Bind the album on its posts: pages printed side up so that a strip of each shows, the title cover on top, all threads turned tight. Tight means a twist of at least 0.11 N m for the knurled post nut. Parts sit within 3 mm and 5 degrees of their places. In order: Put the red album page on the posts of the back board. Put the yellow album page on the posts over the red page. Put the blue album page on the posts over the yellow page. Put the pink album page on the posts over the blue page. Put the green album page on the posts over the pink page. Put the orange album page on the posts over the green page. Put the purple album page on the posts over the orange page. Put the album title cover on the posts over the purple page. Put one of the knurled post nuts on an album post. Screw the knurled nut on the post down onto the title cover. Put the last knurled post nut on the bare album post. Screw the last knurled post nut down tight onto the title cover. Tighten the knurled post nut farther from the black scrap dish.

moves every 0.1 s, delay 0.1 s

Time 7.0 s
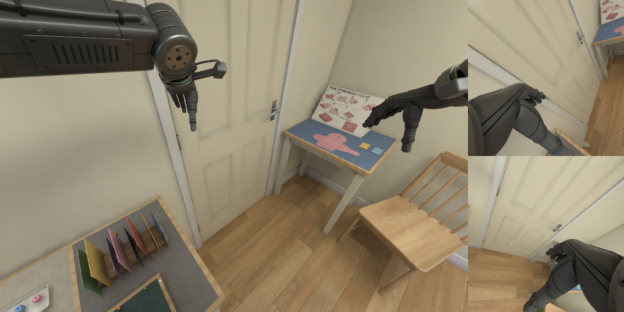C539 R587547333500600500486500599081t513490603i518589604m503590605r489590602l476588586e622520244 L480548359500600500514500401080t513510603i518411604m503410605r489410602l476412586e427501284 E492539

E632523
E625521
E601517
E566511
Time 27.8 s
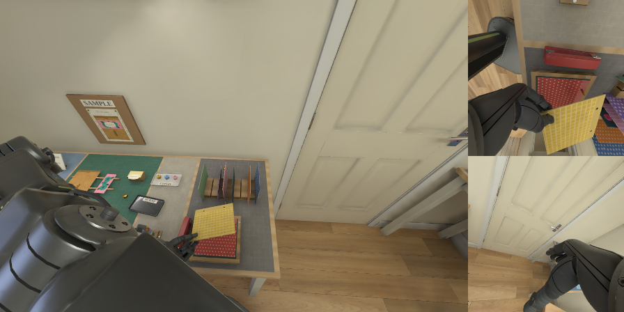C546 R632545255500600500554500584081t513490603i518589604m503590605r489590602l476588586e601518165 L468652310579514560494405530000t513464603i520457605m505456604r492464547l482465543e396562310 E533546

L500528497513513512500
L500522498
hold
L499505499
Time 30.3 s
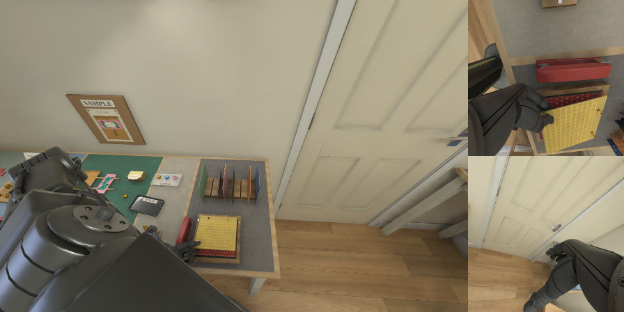C546 R632545255500600500554500584081t513490603i518589604m503590605r489590602l476588586e601519165 L468667309583524550511404527000t513465603i520457605m505456604r492464547l482465543e402572314 E533546

L499498500t500501500i500498500
L499497500t500501500i500498500m501498500
L498496499t500501500i500498500m500498500
L496496498t500505500i500494500m500494500r500501501l500501501
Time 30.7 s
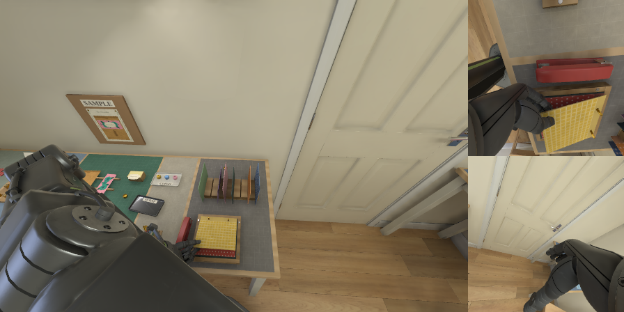C546 R632545255500600500554500584081t513490603i518589604m503590605r489590602l476588586e601519165 L467667310583526549511405530000t512467604i521454605m505454605r492464547l482465543e401571314 E533546

L492498494t500506500i500494500m500494500r500500503l500500502
L486499491r500501504l500501503
L478499487l501502504
L476496486499498499500i499499500r500503504l501502504
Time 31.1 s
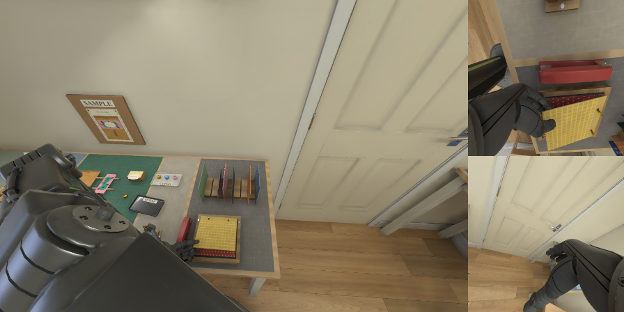C546 R632545255500600500554500584081t513490603i518589604m503590605r489590602l476588586e601519165 L466666308583526549511405530011t512472604i521449605m505448605r492464550l481465545e401570313 E533546

L493490494494491494500m500499500r500501504l500500502
L516484505488482488500r500501503l500500502
L536480516483475483500m500500501
L547478522481471480500r500500501l501501502
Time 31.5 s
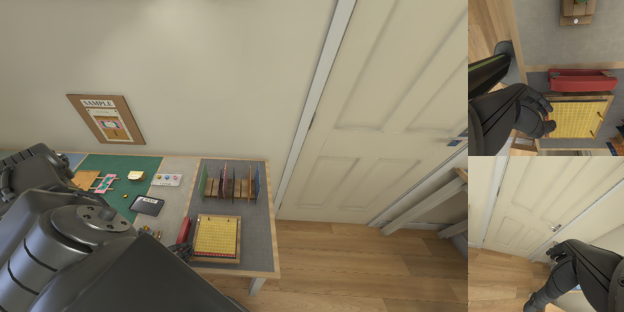C546 R632545255500600500554500584081t513490603i518589604m503590605r489590602l476588586e602519165 L462664306580524554505407535013t512473604i520448605m505447605r492466554l482467548e399568312 E533546

L550478525480470480500m500501500
L551478526480470479500
L551479527480470479500
L551480528481469479500e520517514
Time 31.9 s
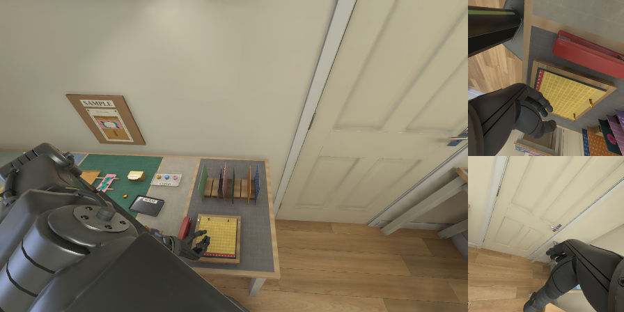C546 R632545255500600500554500584081t513490603i518589604m503590605r489590602l476588586e601519165 L476657314565522573472418550013t512473604i520448605m505448605r492466555l482468550e401570314 E533546

L552482529480469479500
L552483530480469480500
L552485531480470480500
L552486532480470480500
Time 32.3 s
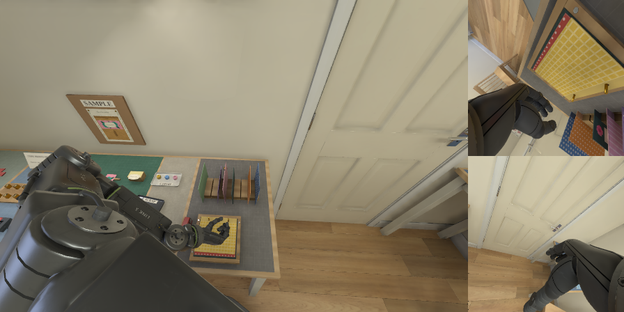C546 R632545255500600500554500584081t513490603i518589604m503590605r489590602l476588586e601519165 L492652324544527586439439550013t512473604i520448605m505448605r492466555l482468550e408576318 E533546

L552487534480470479500
L551488535480470479500
L550489537481470479500e539522514
L549490537481470480500
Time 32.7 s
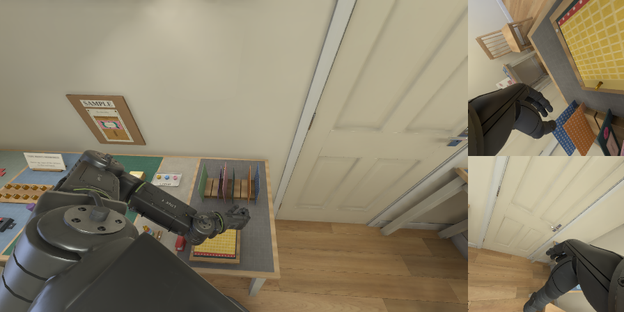C546 R632546255500600500554500584081t513490603i518589604m503590605r489590602l476588586e601519164 L507649335522539589414465536013t512473604i520448605m505448605r492466555l482468550e417583322 E533546

L545492535483473482500
L539494530485476484500
L527496520489484489500
L514497511
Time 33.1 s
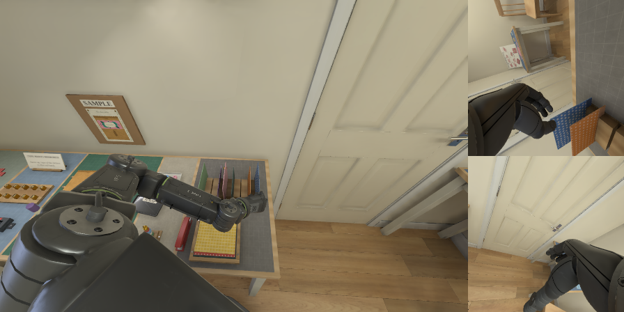C546 R632545255500600500554500584081t513490603i518589604m503590605r489590602l476588586e601519164 L521646346505553585401488513013t512473604i520448605m505448605r492466555l482468550e429589326 E533546

hold
L500499501500499499500
hold
L499500500
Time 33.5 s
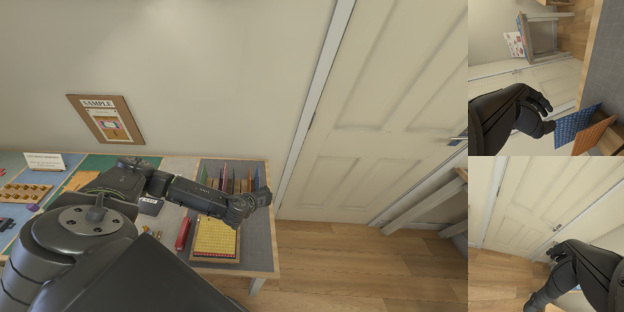C546 R632545255500600500554500584081t513490603i518589604m503590605r489590602l476588586e601519164 L525646349501558582400494505013t512473604i520448605m505448605r492466555l482468550e432591326 E533546

L499500501500501499500
L497504508500504496500
L495508515500508494500
L496512520500508494500
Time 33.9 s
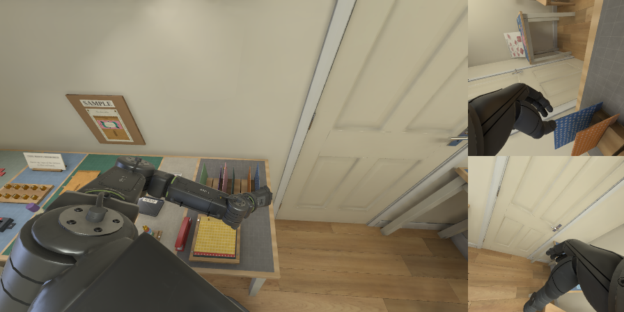C546 R632545255500600500554500584081t513490603i518589604m503590605r489590602l476588586e601519164 L525646350502557582400495506013t512473604i520448605m505448605r492466555l482468550e432591326 E533546

L498514521
L499513519
L500511515t500499500i500502500m500502500
L500507509t500497500i500504500m500505500
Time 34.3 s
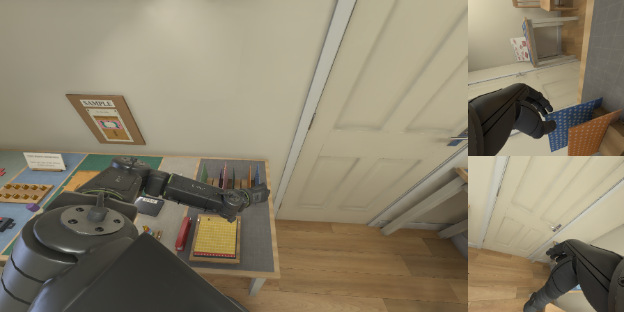C546 R632545255500600500554500584081t513490603i518589604m503590605r489590602l476588586e601519164 L525650356511557581401500513013t512473604i520448605m505448605r492466555l482468550e430590325 E533546

L500503505i500504500
Lt500497501i500505500m500505500
Lt500497501i500505500m500505500
Lt500497500i500505500m500505500
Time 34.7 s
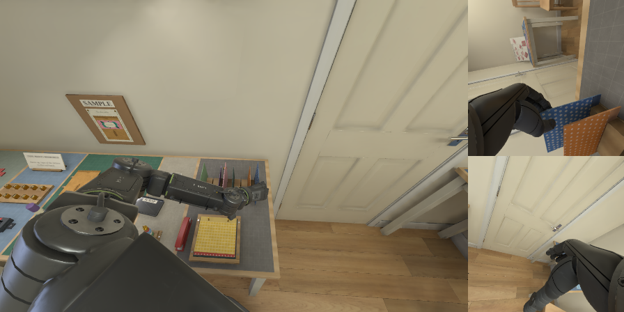C546 R632545255500600500554500584081t513490603i518589604m503590605r489590602l476588586e601519164 L525652358511557581401501513006t513471604i520452605m505453605r492466555l482468550e431591325 E533546

Lt500495500i500505500m500504500
Lt500494500
Lt501490497i499504498m500504498
Lt504474486i497512493m499512492r500500498l500500498
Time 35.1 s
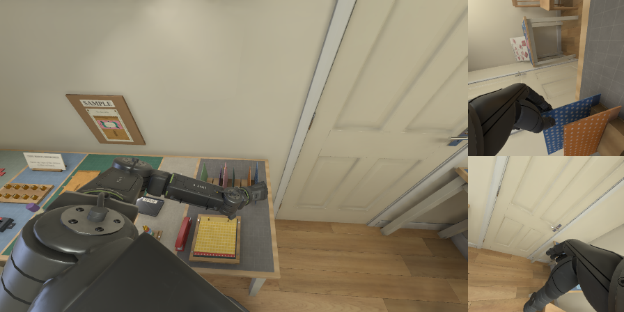C546 R632545255500600500554500584081t513490603i518589604m503590605r489590602l476588586e601519164 L525652359511557581401501513000t512468605i520456606m505456606r492466555l482468550e431591325 E533546

Lt507461473i495519488m498519486
Lt507460469i494521487m498521484r500500497
L499497499t507460470i492520488l501500498
L500485498t507461471i494521488m498521485r500500498
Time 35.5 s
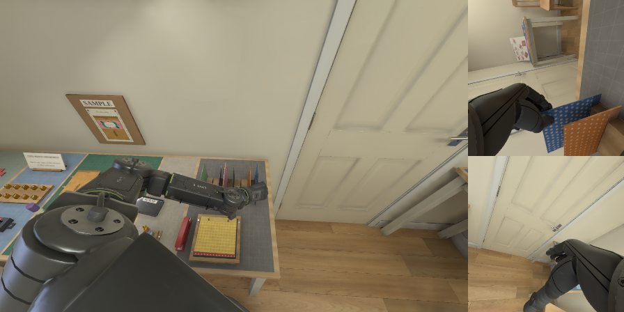C546 R632545255500600500554500584081t513490603i518589604m503590605r489590602l476588586e601519164 L525652359511557581401501513000t513465604i520457605m505457605r492466553l482467548e431591325 E533546

L500473495r500500498l501500498
L500469480r500500498l500500498e494486506
L498473461
L497481441i494522487r500500498l500500498
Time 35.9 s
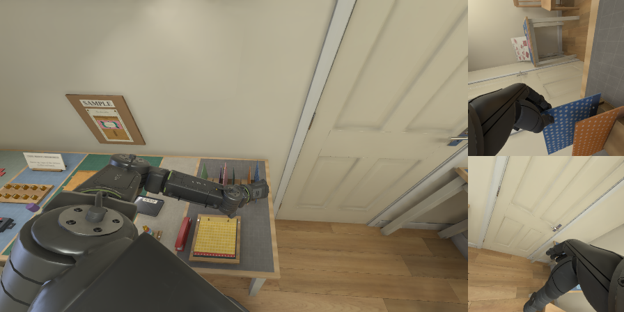C546 R632545255500600500554500584081t513490603i518589604m503590605r489590602l476588586e601519164 L525646357511557581401501513000t513465604i520457605m505457605r492466551l483467546e429588326 E533546

L495488427
L495492417
L493494413501501501500r499499498l500499499e505527482
L486497418505506505500e502524482
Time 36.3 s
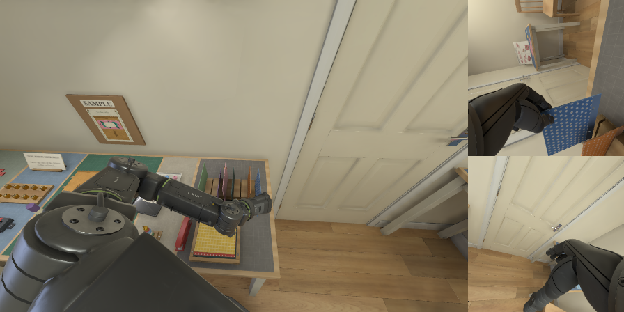C546 R632545255500600500554500584081t513490603i518589604m503590605r489590602l476588586e601519164 L524642337511557581401501513000t513465604i520457605m505457605r492466549l483467544e428591324 E533546

L476501428511512509500e495515485
L467505450516519514500
L461508470520523518500
L458511487522526520500
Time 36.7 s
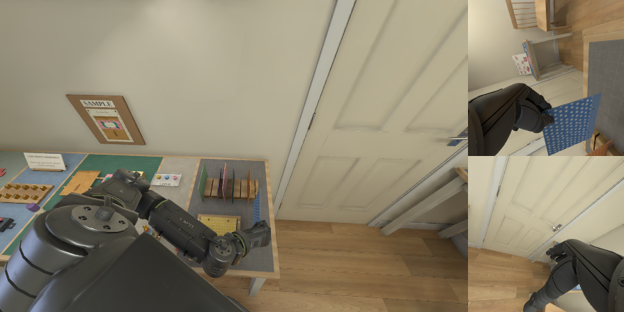C546 R632545255499600500554500584081t513490603i518589604m503590605r489590602l476588586e601519165 L519641314515551585403491523000t513465604i520457605m505457605r491466548l482466543e427596319 E533546

L457512495523527521500
L456512499523527521500
L456512500523527522500
L456512500523527522500
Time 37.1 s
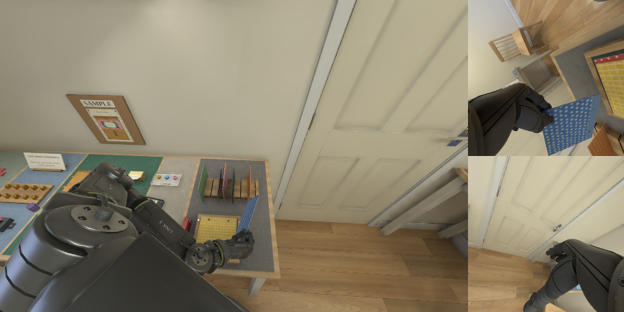C546 R632545255499600500554500584081t513490603i518589604m503590605r489590602l476588586e601519165 L507644311531535589417464543000t513465604i520457605m505457605r491466548l482466543e418589319 E533546

L456512500524527522500
L456511500524527521500
L456511501523527521500
L456511501523527521500
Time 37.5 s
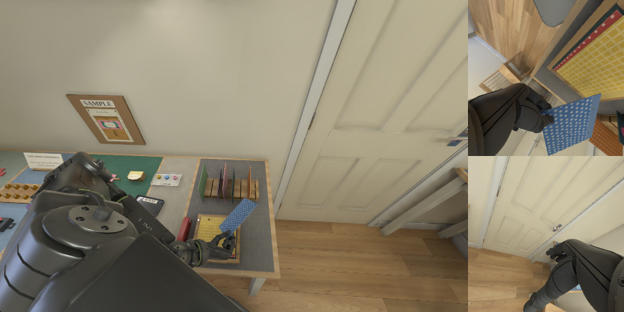C546 R632545255499600500554500584081t513490603i518589604m503590605r489590602l476588586e601519165 L494647311549522584443435550000t513465604i520457605m505457605r491466548l482466543e409579318 E533546

L457511501523527522500
L457510501523527522500
L457510501523527521500
L458513502523527521500
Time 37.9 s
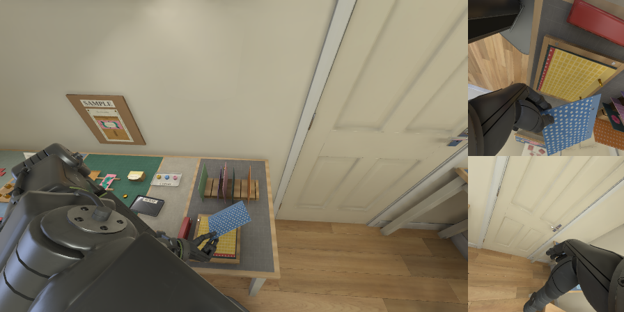C546 R632545255500600500554500584081t513490603i518589604m503590605r489590602l476588586e601519165 L482650311568516571475413543000t513465604i520457605m505457605r491466548l482466543e402570315 E533546

L460516502522525520500
L469522501517520516500
L479525500512513510500
L489520500506507506500
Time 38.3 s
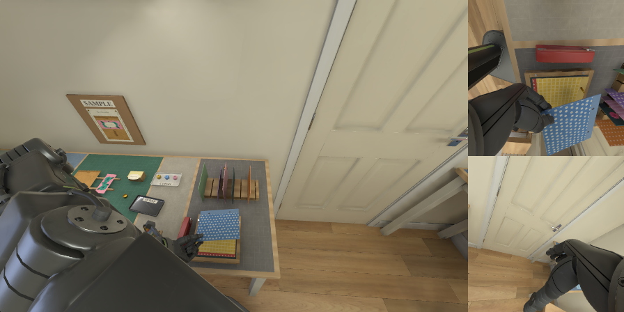C546 R632545255500600500554500584081t513490603i518589604m503590605r489590602l476588586e601519165 L470655311582518555505403524000t513465604i520457605m505457605r491466548l482466543e399565312 E533546

L495512500
hold
hold
hold
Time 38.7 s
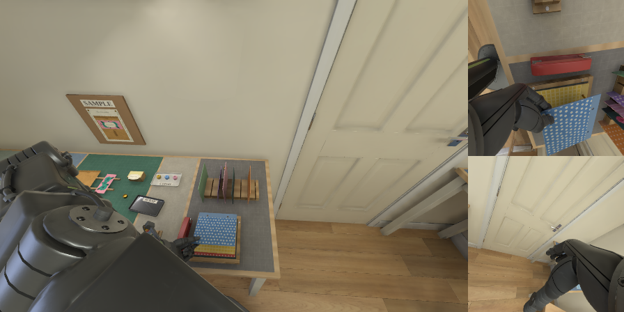C546 R632545255500600500554500584081t513490603i518589604m503590605r489590602l476588586e601519164 L468660311584519550511402519000t513465604i520457605m505457605r491466548l482466543e400568313 E533546

L500500499t507462473r500499499l500499500
L500501499
L501507500e507507505
L502514501500499501500
L503515502
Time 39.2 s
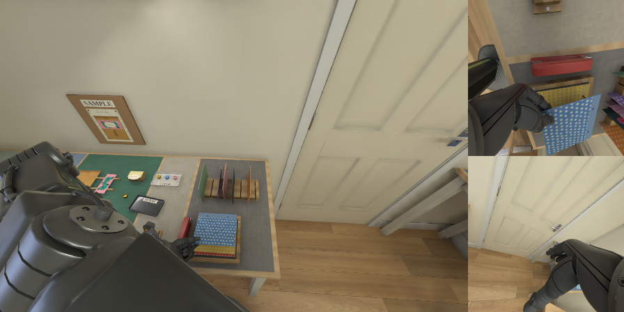C546 R632545255500600500554500584081t513490603i518589604m503590605r489590602l476588586e601519165 L468661311584519550511402519000t513465604i520457605m505457605r491465547l482466543e400568313 E533546

L501512501
L501508501
L500506500499500501500
L500505500496500501500
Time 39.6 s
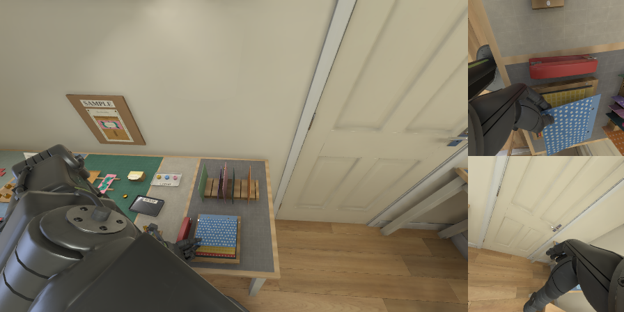C546 R632545255500600500554500584081t513490603i518589604m503590605r489590602l476588586e601519164 L468665311584520551512403519000t513465604i520457605m505457605r491465547l482466543e403572315 E533546

L500503500492500501500
L499502501
L499501500495500500500
hold
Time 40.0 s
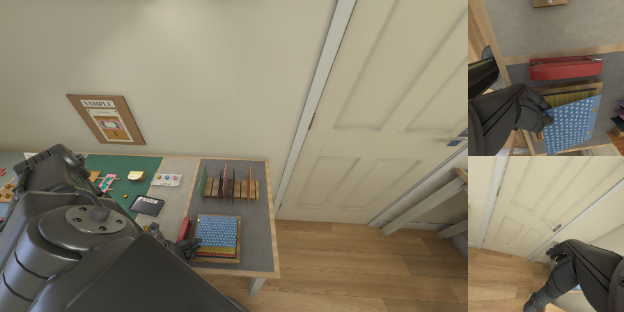C546 R632545255500600500554500584081t513490603i518589604m503590605r489590602l476588586e601519165 L468667312583524550513404524000t513465604i520457605m505457605r491465547l482466543e403571315 E533546

hold
L500499499
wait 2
L499500500498500500500
L499500501496500500500t504469482i495517491m498517489r500499500l500499500
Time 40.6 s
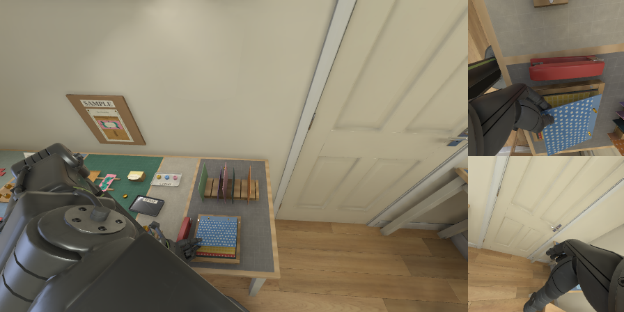C546 R632545255500600500554500584081t513490603i518589604m503590605r489590602l476588586e601519165 L469667312583525549513404526000t513465604i520457605m505457605r491465547l482466543e403571315 E533546

L499500501496500500500t501488496i498506498m499506497l500499500
L499499501t500501500i500499500m500499500r500501500l500501500
L499498500t500501500i500499500r500501500l500501500
L499496499t500501499i500498499m500498499
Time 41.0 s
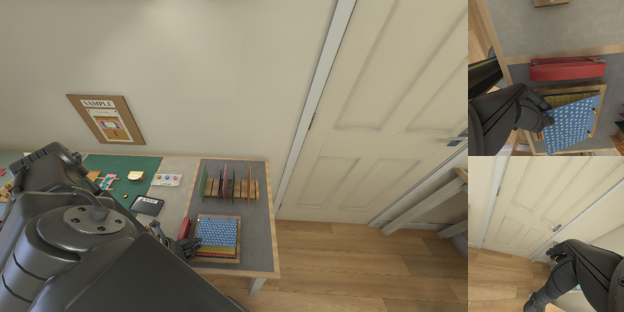C546 R632545255500600500554500584081t513490603i518589604m503590605r489590602l476588586e601519165 L468667312583527548513405530000t512467604i520456605m505457605r491464547l481465543e403570315 E533546

L498496499t500501499i500498499m500498499
L496496497t500505500i500494500m500493500r500500501l501500501
L491498495t500507500i500493500m500492500
L486499491t500505501i500494501m500494501r500501505l501501504
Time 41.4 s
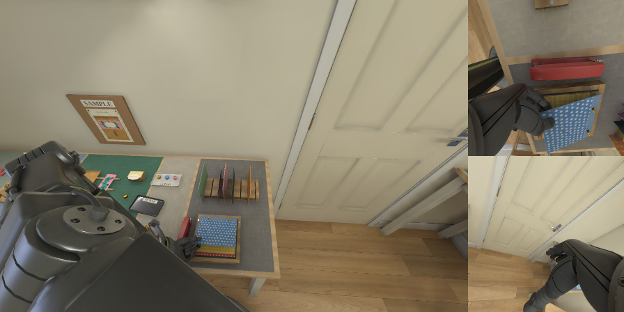C546 R632545255500600500554500584081t513490603i518589604m503590605r489590602l476588586e601519165 L468666312583527548513406530003t512469604i520453605m505453604r492465547l481466543e402569315 E533546

L478498487r500501504l500501503
L474496485499499499500
L484491494493492493500r500500502l500500501
L498486505487483487500l500500501
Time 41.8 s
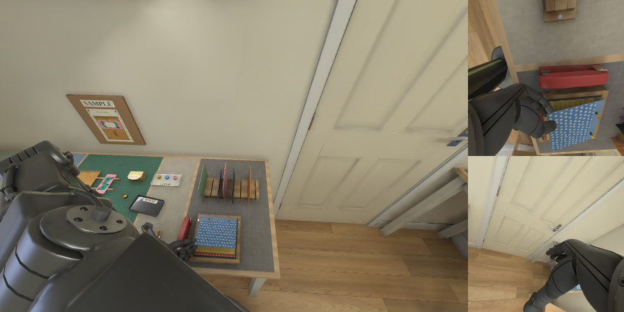C546 R632545255500600500554500584081t513490603i518589604m503590605r489590602l476588586e601519165 L463666309583527549513406530015t512474605i520447606m505447605r492466552l482467547e400567313 E533546

L511482515482476482500r500500502
L518480520480472480500r500500502l500500501
L521480523479471479500l501500501
L522481524479471478500r500500502l501500501
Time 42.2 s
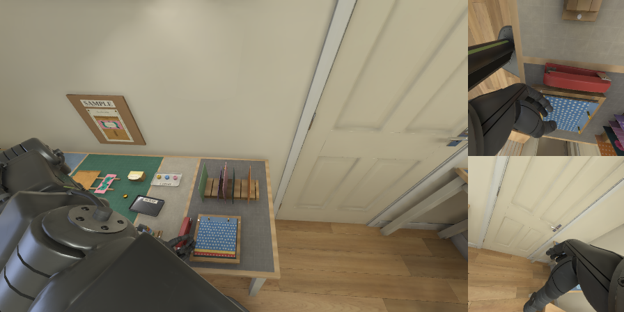C546 R632545255500600500554500584081t513490603i518589604m503590605r489590602l476588586e601519165 L463661312575523561490411545014t512474605i520447606m505447605r492466554l482467548e398564312 E533546

L522482526479471478500l500500501
L521483527479471478500l500500501
L522484528479471478500l500500501
L522485529479471478500
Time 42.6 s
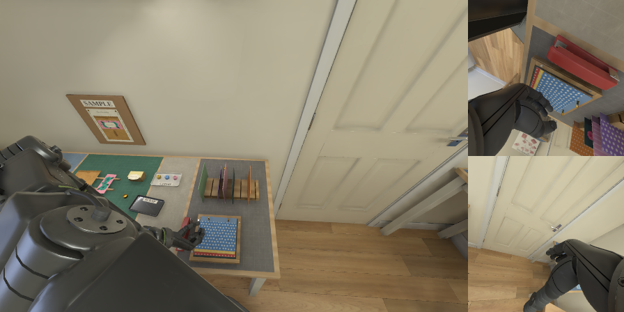C546 R632545255500600500554500584081t513490603i518589604m503590605r489590602l476588586e601519165 L469655321559523578456429555014t512474605i520447606m505447605r492466556l482467549e398564312 E533546

L522487530479471478500
L522488531478471478500
L522489533478471478500
L522490534478471478500
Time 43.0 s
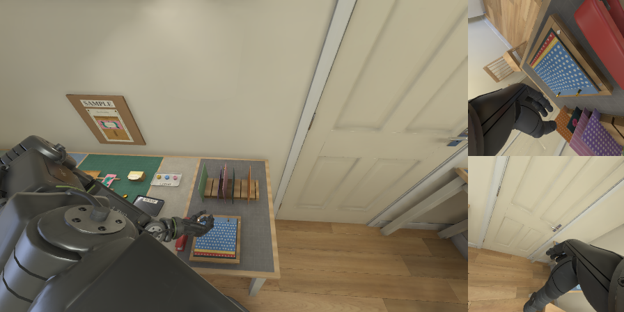C546 R632545255500600500554500584081t513490603i518589604m503590605r489590602l476588586e601519165 L476651330539531587425455549014t512474605i520447606m505447605r492466556l482467550e400565314 E533546

L523491535479470478500
L522492536479471479500
L522494536479471479500
L520495535481473480500
